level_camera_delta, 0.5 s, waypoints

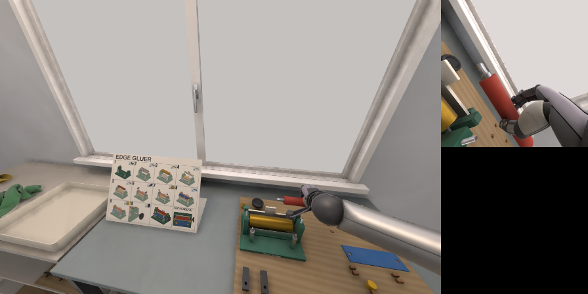R 311 413 394, 29 91 29, 16 -35 92, 24, tips 13 20 104, 20 56 105, 5 57 105, -8 36 47. Base. Head 9 26. Camera 1365, 0 43 90, 100 0 0

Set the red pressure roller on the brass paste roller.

R382531498525500497485t502525491i498487496m500488496r500500500 B500500500
